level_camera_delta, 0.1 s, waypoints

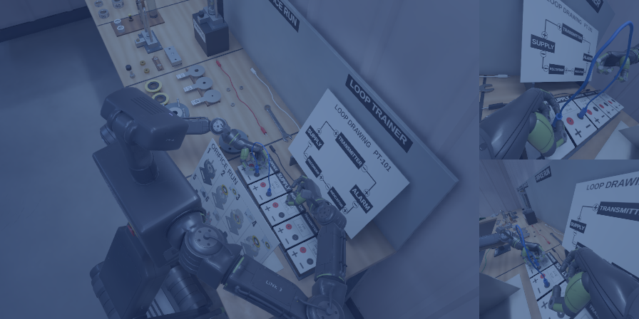R 157 1125 643, -66 69 30, 40 -2 92, 16, tips 17 25 106, 17 69 108, 6 43 74, -10 40 66, -21 39 59. L 60 1222 787, 21 53 -83, -98 5 -21, 1, tips 18 -35 106, 21 -58 107, 7 -45 63, -10 -43 56, -22 -42 51. Base. Camera 1294, 0 82 57, 100 1 0

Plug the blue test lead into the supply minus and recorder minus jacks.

R500500500499500501501t500499500i500501500m500500500r500501499l500500500 L501494494500500500499t501490496i500511493m500500500r500499500l500500499 B500500500
